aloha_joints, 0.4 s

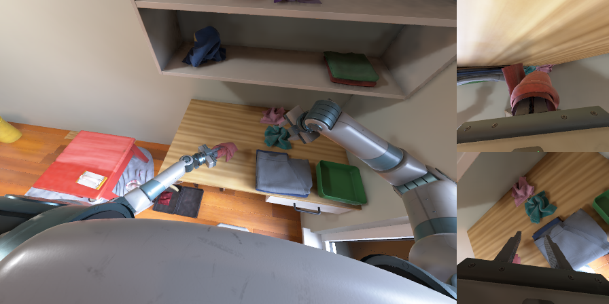R joints 50 40 -59 126 40 -94 113, 598 -168 1110, 49 9 -87, -60 -69 -41, 60. L joints 7 28 -35 85 115 -17 89, 608 100 891, 67 -70 -25, 73 69 0, 5. Torso joints 931. Base. Head 10 58. Camera 123 12 1642, 52 9 -85, 17 -98 0
[0.128, 0.485, -0.616, 1.483, 2.004, -0.300, 1.545, 0.04, 0.877, 0.692, -1.024, 2.195, 0.699, -1.648, 1.977, 0.47, 0.931, 0.000, 0.000, 0.000, 0.174, 1.013]

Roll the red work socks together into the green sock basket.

[0.126, 0.462, -0.585, 1.533, 1.923, -0.305, 1.381, 0.05, 0.877, 0.692, -1.024, 2.195, 0.699, -1.647, 1.976, 0.47, 0.931, 0.000, 0.000, 0.000, 0.174, 1.013]
